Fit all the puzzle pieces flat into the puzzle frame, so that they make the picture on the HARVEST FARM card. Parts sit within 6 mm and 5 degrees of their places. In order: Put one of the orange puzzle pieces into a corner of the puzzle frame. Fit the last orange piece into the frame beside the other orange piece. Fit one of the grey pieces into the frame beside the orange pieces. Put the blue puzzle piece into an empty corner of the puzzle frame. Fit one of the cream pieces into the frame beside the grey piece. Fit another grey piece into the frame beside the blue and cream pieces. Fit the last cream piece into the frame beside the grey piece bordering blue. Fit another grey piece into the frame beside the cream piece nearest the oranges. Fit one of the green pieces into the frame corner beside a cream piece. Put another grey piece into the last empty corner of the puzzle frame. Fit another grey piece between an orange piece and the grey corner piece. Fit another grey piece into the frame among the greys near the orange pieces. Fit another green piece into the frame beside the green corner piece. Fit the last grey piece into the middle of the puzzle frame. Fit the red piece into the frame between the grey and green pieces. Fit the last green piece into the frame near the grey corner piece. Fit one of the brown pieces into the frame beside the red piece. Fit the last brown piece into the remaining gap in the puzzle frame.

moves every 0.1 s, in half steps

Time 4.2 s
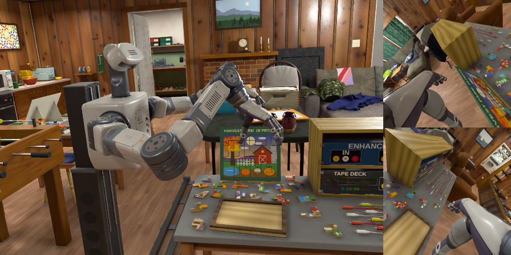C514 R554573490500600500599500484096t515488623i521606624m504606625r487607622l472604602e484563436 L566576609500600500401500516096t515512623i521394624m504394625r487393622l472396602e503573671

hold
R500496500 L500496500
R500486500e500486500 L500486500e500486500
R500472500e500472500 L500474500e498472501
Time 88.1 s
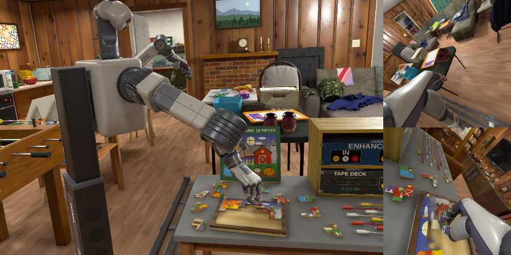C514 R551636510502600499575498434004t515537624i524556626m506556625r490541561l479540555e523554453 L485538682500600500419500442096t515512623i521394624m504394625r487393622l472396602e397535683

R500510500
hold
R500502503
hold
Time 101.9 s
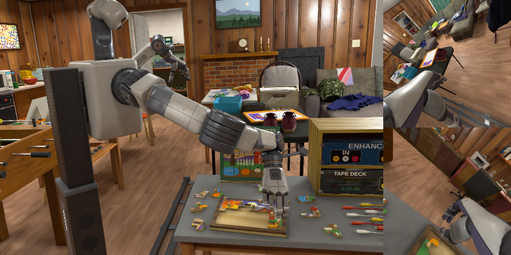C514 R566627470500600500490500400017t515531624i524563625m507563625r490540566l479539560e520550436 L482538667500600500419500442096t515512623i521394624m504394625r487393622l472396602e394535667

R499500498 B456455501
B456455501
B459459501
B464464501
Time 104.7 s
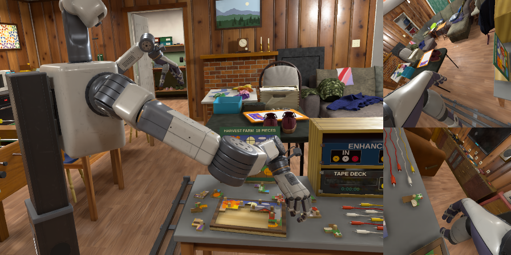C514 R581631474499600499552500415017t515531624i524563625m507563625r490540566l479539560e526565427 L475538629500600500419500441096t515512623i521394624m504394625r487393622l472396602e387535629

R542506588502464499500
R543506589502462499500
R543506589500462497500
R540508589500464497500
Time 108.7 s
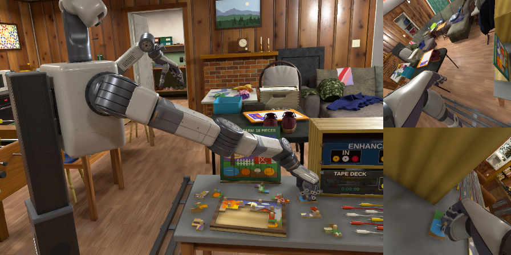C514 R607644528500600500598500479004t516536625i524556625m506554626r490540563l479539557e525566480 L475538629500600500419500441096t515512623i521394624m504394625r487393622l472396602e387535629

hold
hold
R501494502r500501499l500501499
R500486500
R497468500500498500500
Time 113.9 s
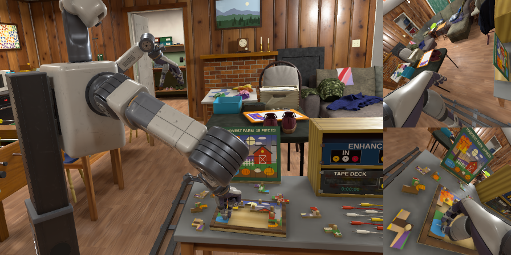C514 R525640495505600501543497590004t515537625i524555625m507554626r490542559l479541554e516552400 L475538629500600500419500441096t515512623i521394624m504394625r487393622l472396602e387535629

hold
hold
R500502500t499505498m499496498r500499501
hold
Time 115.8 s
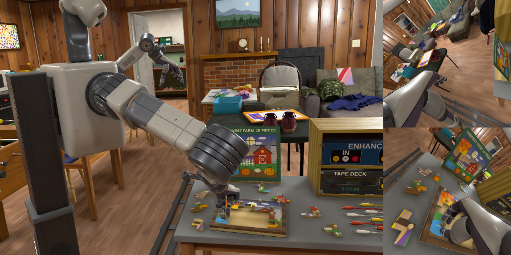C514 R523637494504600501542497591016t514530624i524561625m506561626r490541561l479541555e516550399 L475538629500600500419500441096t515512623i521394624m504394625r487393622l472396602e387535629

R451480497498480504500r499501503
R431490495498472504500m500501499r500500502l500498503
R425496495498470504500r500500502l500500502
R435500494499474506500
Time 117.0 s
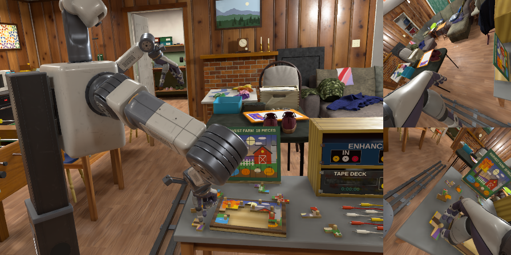C514 R504639493500600500516500599018t515530624i524563625m506563625r490540566l479539560e515550398 L475538629500600500419500441096t515512623i521394624m504394625r487393622l472396602e387535629

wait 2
R500506500
R500514500
R500520500
R500520500t500504500i500496500m500496500
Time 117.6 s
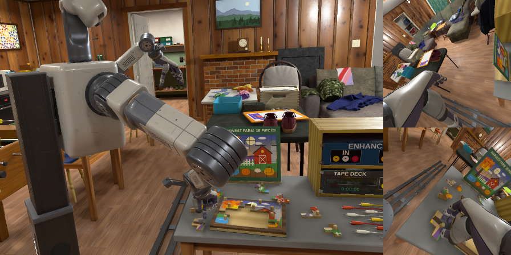C514 R504642493500600500516500599018t515530624i524563625m506563625r490540566l479539560e515552399 L475538629500600500419500441096t515512623i521394624m504394625r487393622l472396602e387535629

R498516501
R500512500m500496500
Rt500503500i500496500m500496500
Rt500503500i500496500m500496500
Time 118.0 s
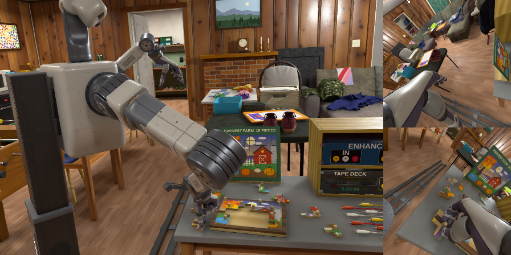C514 R504644493500600500516500599010t515534624i524559625m506558625r490540566l479539560e515553399 L475538629500600500419500441096t515512623i521394624m504394625r487393622l472396602e387535629

Rt500503500i500496500m500496500
Rt500504500i500495500m500496500
Rt500499500i500501500m500496500
Rt501500500i500499500m500498500
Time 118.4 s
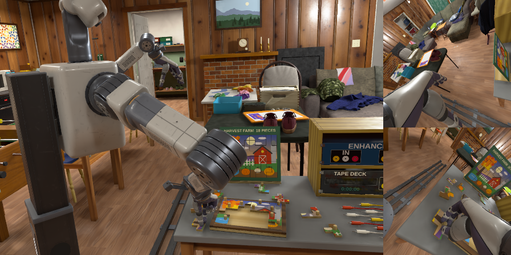C514 R504644493500600500516500599005t515535624i524556626m506554626r490540566l479539560e515553399 L475538629500600500419500441096t515512623i521394624m504394625r487393622l472396602e387535629

Rt501505499i499497499m500499499r500500499l500501499
Rt501507498r500500497l500500498
Rl500500497
Rm500498499r500500497l500500497
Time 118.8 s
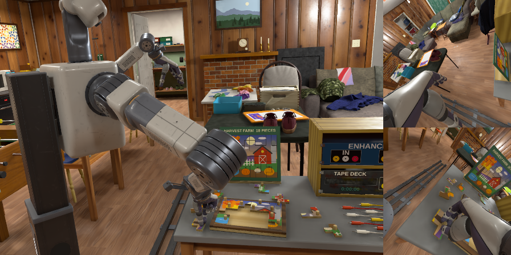C514 R504644493500600500516500599004t515536624i524556626m506554625r490540564l479539558e515553399 L475538629500600500419500441096t515512623i521394624m504394625r487393622l472396602e387535629

Rt500505499i499496499r500500497
Rl500501498
Rr500501498
hold
R500494500
R500486500
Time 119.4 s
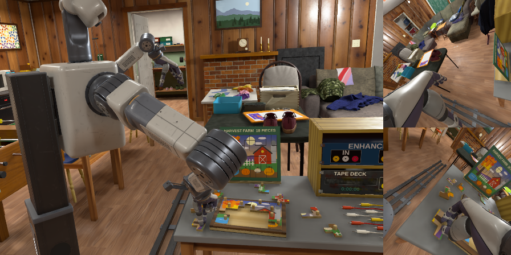C514 R504644493500600500516500599004t515536624i524555626m506553625r491541560l479540555e515553399 L475538629500600500419500441096t515512623i521394624m504394625r487393622l472396602e387535629

R501468502
R501454502500504500500
R505454503500514500500e502478493
R511464507500524500500e502490499
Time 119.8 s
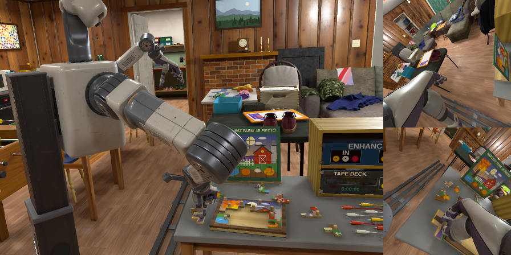C514 R504636493500600500520500598003t514536624i524555626m506553625r491541560l479540555e515549397 L475538629500600500419500441096t515512623i521394624m504394625r487393622l472396602e387535629

R516478510500532500500
R519492510499536498500
R522500510499538498500
R523500512500538500500
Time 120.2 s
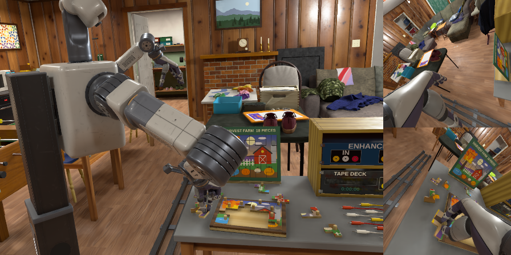C514 R508633495500600500544500590003t514536624i524555626m506553625r491541560l479540555e515552399 L475538629500600500419500441096t515512623i521394624m504394625r487393622l472396602e387535629

R523500512500538500500
R520500512500538497500
R522500510500538497500
R522500510500538500500
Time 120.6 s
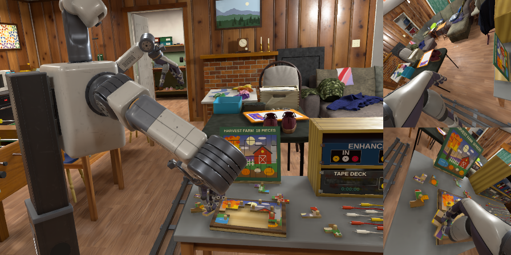C514 R513633498501600500567499574003t514536624i524555626m506553625r491541560l479540555e515558402 L475538629500600500419500441096t515512623i521394624m504394625r487393622l472396602e387535629

R523500512500538500500m500499500r499501499l500500499
R520502512499538498500e506532532
R520500512500538497500
R523500512500538497500
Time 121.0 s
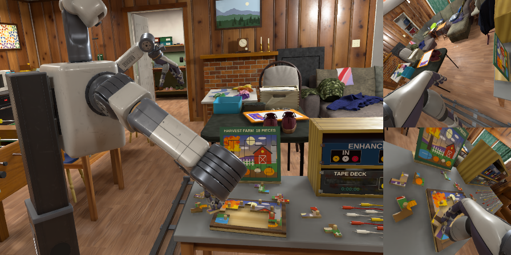C514 R517633500501600500583499556003t514536624i524555626m506554625r490542560l478540554e516565408 L475538629500600500419500441096t515512623i521394624m504394625r487393622l472396602e387535629

R523500512500540500500
R522500510500538500500
R522500510499538498500
R520500512500538497500
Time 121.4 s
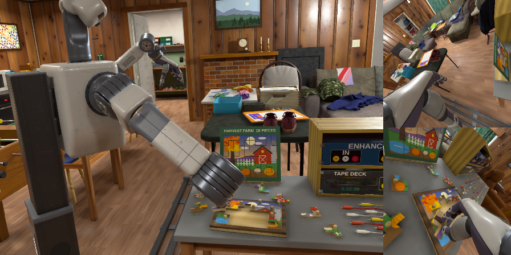C514 R522633502502600500595499530003t514536624i524555626m506554625r490542560l478540554e516572415 L475538629500600500419500441096t515512623i521394624m504394625r487393622l472396602e387535629

R520500512502538499500
R520500512500538500500e502526540
R519500510500536500500
R516502510500532497500
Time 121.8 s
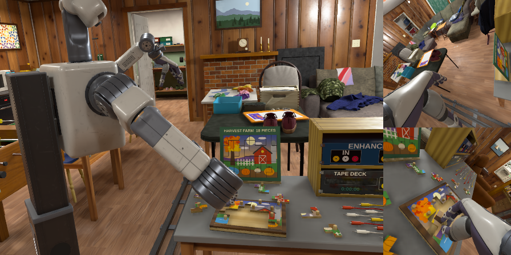C514 R527633505502600500600498500003t514536624i524555626m506554625r490542560l478540554e515578423 L475538629500600500419500441096t515512623i521394624m504394625r487393622l472396602e387535629

R509508505499520498500
R504514502500510500500
R503518500500504500500
R502522499
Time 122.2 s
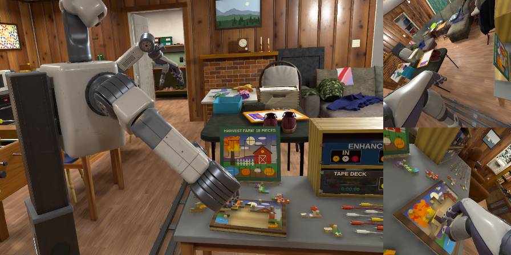C514 R528636505502600499599497489003t514536624i524555626m506554625r490542560l478540554e514581426 L475538629500600500419500441096t515512623i521394624m504394625r487393622l472396602e387535629

R500518500
R498512501
Rt502505498
hold
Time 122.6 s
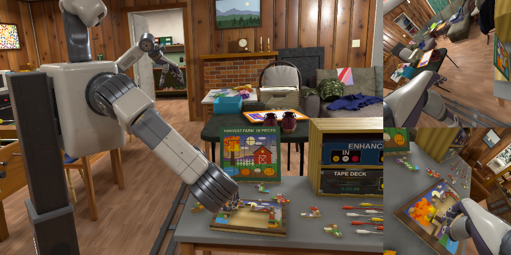C514 R528638505503600499599497489003t514536624i524555626m506554625r490542560l478540554e513582426 L475538629500600500419500441096t515512623i521394624m504394625r487393622l472396602e387535629

hold
hold
R502500499503506497500
R502500499506512498500
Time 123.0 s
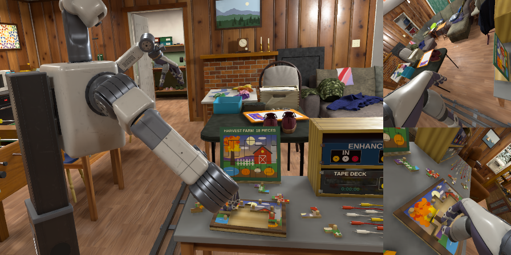C514 R528638505503600500599497488003t515536624i524555626m506554625r490542560l478540554e513582426 L475538629500600500419500441096t515512623i521394624m504394625r487393622l472396602e387535629

R499502498506516498500
R499502498506516498500t501506499i499496498
R499504498l501501500
R500508500r500500499
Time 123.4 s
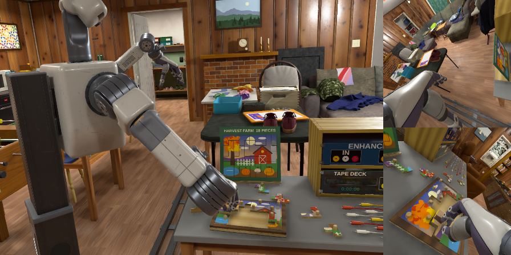C514 R528639505505600503598496478003t515536624i524555626m506554625r490542560l478540554e512584427 L475538629500600500419500441096t515512623i521394624m504394625r487393622l472396602e387535629

R501510502l500501499
R500510500
R498508501
R494506502
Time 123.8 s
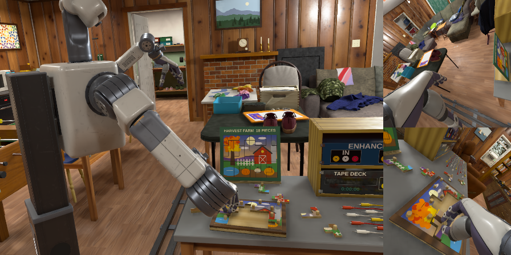C514 R528641505505600503598496478003t515537624i524556625m506554625r490542559l478541553e511584427 L475538629500600500419500441096t515512623i521394624m504394625r487393622l472396602e387535629

R494506502
hold
hold
R500502500t501506498i499494498m500497499l501500500
R500504500500498500500t501505499i499495499m500498499
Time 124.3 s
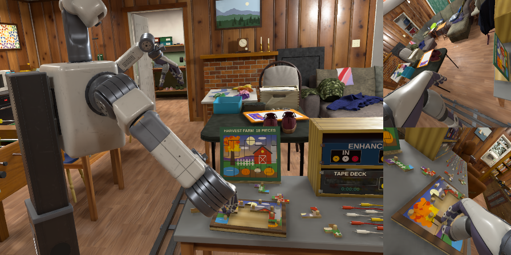C514 R527641506505600503598496478003t515537624i524556626m506554625r490542559l478541553e511585427 L475538629500600500419500441096t515512623i521394624m504394625r487393622l472396602e387535629

Rt500501500i500499500m500499500l501500500
R500504500500498500500t500499500i500501500m500501500l499500500
Rt500496500i500504500m500504500
Rt500494500i500505500m500506500
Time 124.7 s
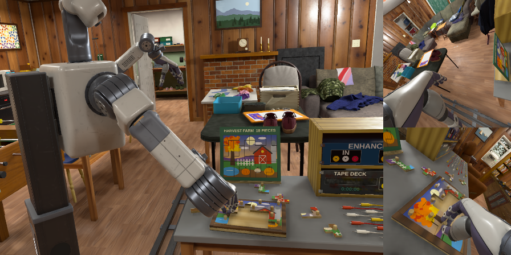C514 R527641506505600504598496479005t515537624i525558626m506555625r490542559l477541553e511585427 L475538629500600500419500441096t515512623i521394624m504394625r487393622l472396602e387535629

R500500500t500495500m500505500e506496501
R498494501t500495500e508494501
R498480504500498500500
R495470512500494500500t500498500i499502499m500504500r500500502l501499502
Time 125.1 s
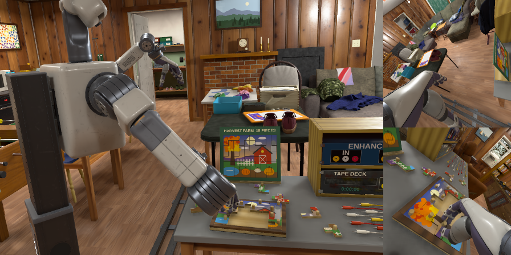C514 R527640506505600504598496480014t515531624i525562626m506559625r490542559l477541553e512584427 L475538629500600500419500441096t515512623i521394624m504394625r487393622l472396602e387535629

R485472528498486501500l501499503
R471482550498476501500l501500503
R462490570496468501500r500500502l500500503
R454496583496466501500r500500502e505514566
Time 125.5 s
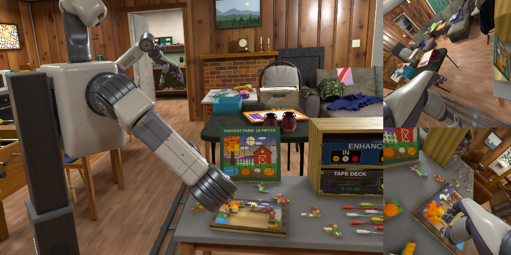C514 R522635515503600503600497496018t515531624i524563625m506563625r490542561l478540556e513585434 L475538629500600500419500441096t515512623i521394624m504394625r487393622l472396602e387535629

R451500588497466503500e504514570
R449500589497464503500r500500502l501500501e499512571
R451500588498464501500r500500502l501500501e496510571
R452500587500466503500e497506568
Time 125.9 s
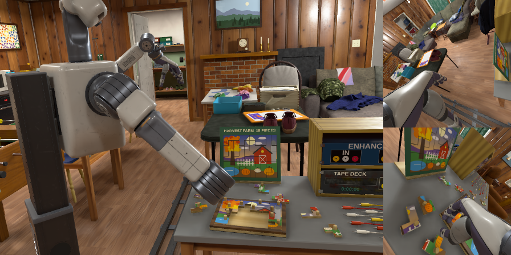C514 R512635534502600501598498521018t515530624i524563625m506563625r490542564l478540558e513588449 L475538629500600500419500441096t515512623i521394624m504394625r487393622l472396602e387535629

R459500573500468503500
R470500554498474501500r500499501l500499501
R483504530498484501500
R492510512r500499501
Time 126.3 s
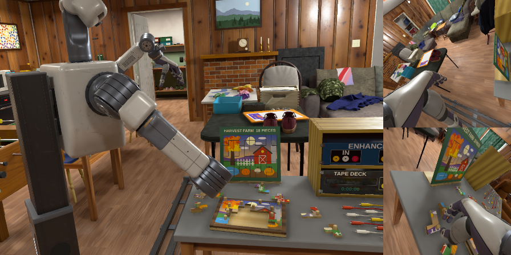C514 R505636546500600500592500539018t515530624i524563625m506563625r490541565l478539559e513588458 L475538629500600500419500441096t515512623i521394624m504394625r487393622l472396602e387535629

R498516501501498502500r500499501l501500500
R500518500l501500500
R500514500
R500508500
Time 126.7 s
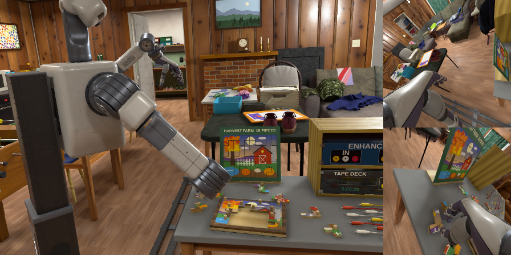C514 R505639546500600500592500540018t515530624i524563625m506563625r490540566l479539559e512589458 L475538629500600500419500441096t515512623i521394624m504394625r487393622l472396602e387535629

hold
hold
hold
R500506500
R500512500
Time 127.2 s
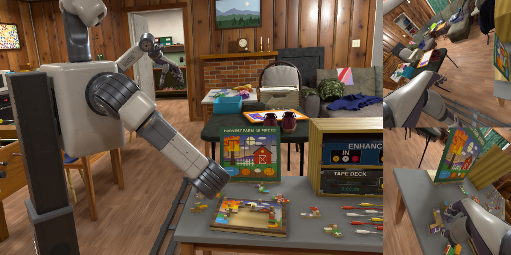C514 R505640546500600500592500540018t515530624i524563625m506563625r490540566l479539559e512589458 L475538629500600500419500441096t515512623i521394624m504394625r487393622l472396602e387535629

R500518500
R500520500t500504500i500496500m500495500
R500518500
R500512500i500496500m500495500
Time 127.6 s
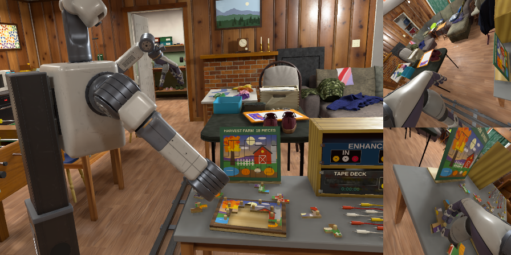C514 R505643546500600500592500540012t515533624i524561625m506560625r490540566l479539559e511590457 L475538629500600500419500441096t515512623i521394624m504394625r487393622l472396602e387535629

Rt500503500i500496500m500495500
Rt500503500i500496500m500495500
Rt500503500i500496500m500495500
Rt500499500i500495500m500499499
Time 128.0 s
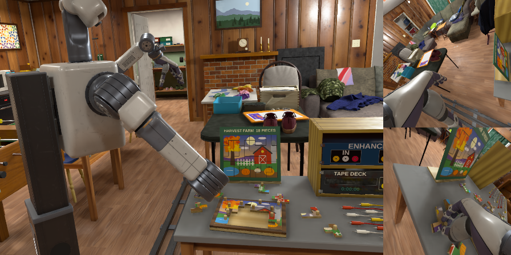C514 R505644546500600500592500540006t515535624i524556625m506555626r490540566l479539559e510590457 L475538629500600500419500441096t515512623i521394624m504394625r487393622l472396602e387535629

Ri500495500m500500499
Rt500503499i500499499m500498499
Rt501508498i499500499m500496499r500500498l500500498
Rt501507498i499501499m500497499r500500497
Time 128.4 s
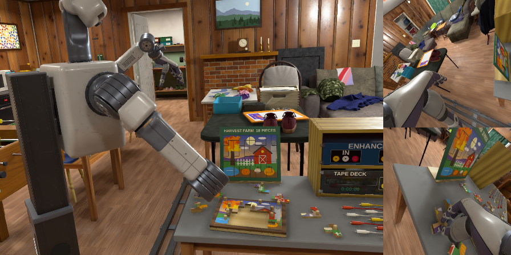C514 R505644546500600500592500540005t515535624i524555625m506554625r490540565l479539559e510590457 L475538629500600500419500441096t515512623i521394624m504394625r487393622l472396602e387535629

Rl500500497
Rt500504499i500498499m500497499r500500497
Rl501501498
Rt500504499r500501498l501501498
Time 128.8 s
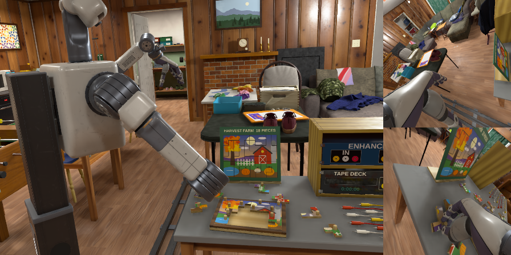C514 R505644546500600500592500540004t515536624i524556625m506554625r490540562l479539556e510590457 L475538629500600500419500441096t515512623i521394624m504394625r487393622l472396602e387535629

Rt500505499r500501498
Rl500501498
R500494500r500501498
R500486500e508492504
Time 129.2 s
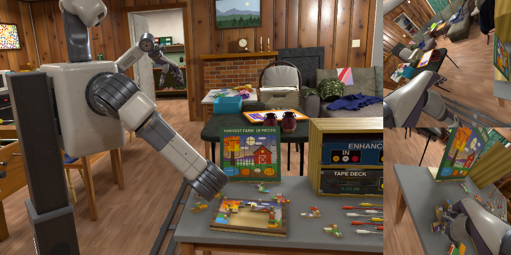C514 R505643546500600500592500540004t515536624i524555625m506554625r490541559l479541554e510590457 L475538629500600500419500441096t515512623i521394624m504394625r487393622l472396602e387535629

R502472499m500496498e514488504
R505458493t500506498
R516454482499496498500
R529462466500492497500r500501499l500500499
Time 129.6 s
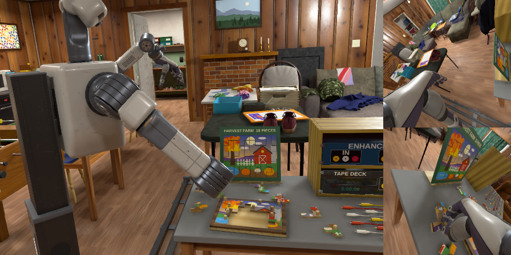C514 R507635544501600500591500541004t515536624i524556625m507554625r490541559l479541554e514588456 L475538629500600500419500441096t515512623i521394624m504394625r487393622l472396602e387535629

R543478446500490497500
R556490427500488497500i499497499e531458409
R564498418499488498500e529450398
R564500418500488500500e521446397
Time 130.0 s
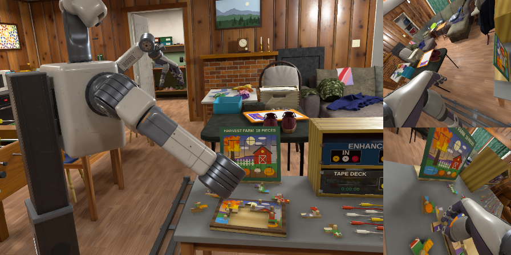C514 R519633529502600500587498549004t515536624i524555625m507554625r490542558l478541553e520579439 L475538629500600500419500441096t515512623i521394624m504394625r487393622l472396602e387535629

R563500419502488499500e513442400
R566500416500486497500
R564500418500486497500
R563500419499488498500
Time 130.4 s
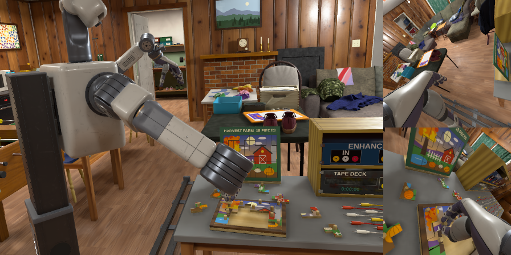C514 R532633511504600500582497557004t515536624i524555625m507554625r490542558l478541553e521567418 L475538629500600500419500441096t515512623i521394624m504394625r487393622l472396602e387535629

R551500434499490498500
R539502450500492497500
R523508471500494497500
R511516488
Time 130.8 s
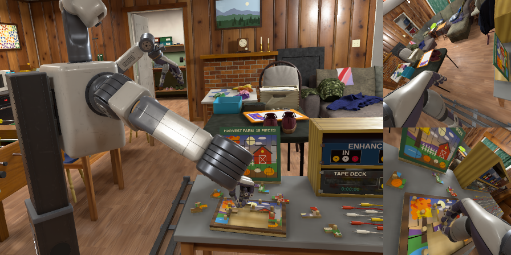C514 R539634502505600501579495561004t515536624i524555625m507554625r490542558l478541553e519558408 L475538629500600500419500441096t515512623i521394624m504394625r487393622l472396602e387535629

R503522497
R500522500
R500516500i499498500m499495498r499500499
R500510500
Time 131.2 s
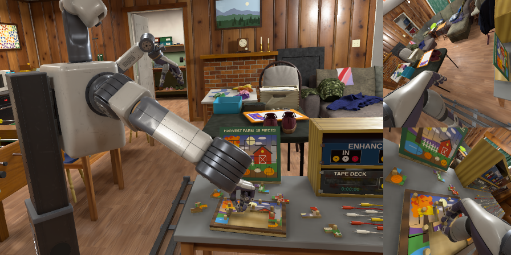C514 R539638502505600500579496561003t515536624i524556625m506553625r490542558l478541553e519560408 L475538629500600500419500441096t515512623i521394624m504394625r487393622l472396602e387535629

hold
hold
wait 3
R498498501
hold
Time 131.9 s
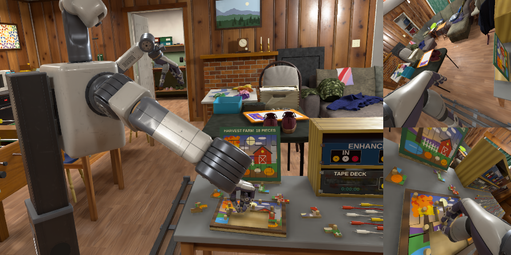C514 R539638502505600500579496561003t515536624i523556626m506553625r489542557l478541553e519560409 L475538629500600500419500441096t515512623i521394624m504394625r487393622l472396602e387535629

hold
hold
R500500500503498503500
R502502499504496505500
R503502497505496503500
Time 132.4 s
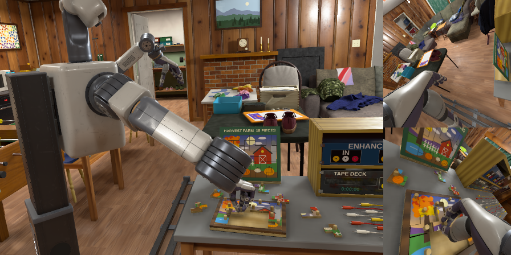C514 R539638502504600502578496562003t515536624i523556626m506553625r489542557l478541553e519560408 L475538629500600500419500441096t515512623i521394624m504394625r487393622l472396602e387535629

R502504499505496503500
R500506500t499506499
R500508500501500502500
R498510501e503500503
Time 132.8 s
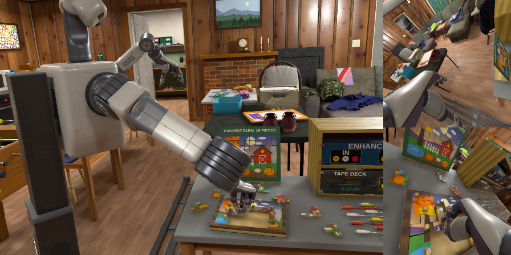C514 R539639502502600504577496563003t515536624i523556626m506553625r489542557l478541553e518559407 L475538629500600500419500441096t515512623i521394624m504394625r487393622l472396602e387535629

R498510501
R498508504
R495506507
R494506505
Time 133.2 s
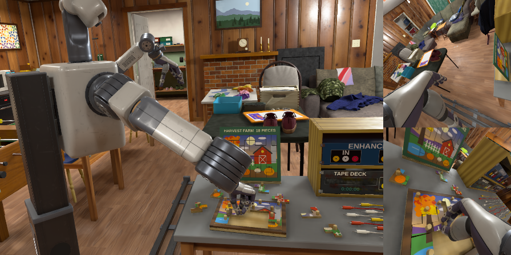C514 R539641503502600505577496563003t515536625i523556626m506553625r489542557l478541553e519560408 L475538629500600500419500441096t515512623i521394624m504394625r487393622l472396602e387535629

hold
R497504503
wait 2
R497504503500502500500
R497504503501504502500t499504498i500498499m500497498
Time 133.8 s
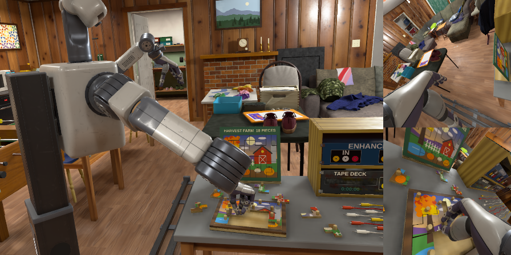C514 R538641503502600504577496563003t515536625i523556626m506553625r489542557l478541553e519561409 L475538629500600500419500441096t515512623i521394624m504394625r487393622l472396602e387535629

R497506503t500501500i500499500m500499500
Rt500499500i500501500m500501500
R498506501500500500500t500497500i500504500m500503500
R498506501t500494500i500506500m500505500
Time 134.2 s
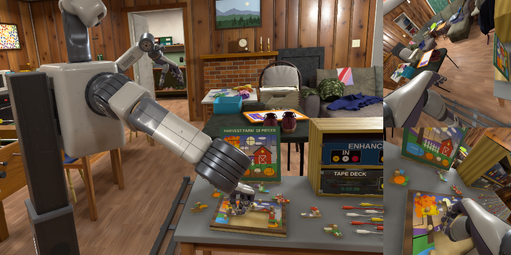C514 R538641503502600505579496562005t514536624i524557626m506554625r489542557l478541553e519561409 L475538629500600500419500441096t515512623i521394624m504394625r487393622l472396602e387535629

R498500501t501494500m500508500r500498503l501499502
R497492503t501494501m500508500r501497504l500499504
R493478504t501497501m500504500r500499506l500499503
R486468509t500499500i500501500m501502500
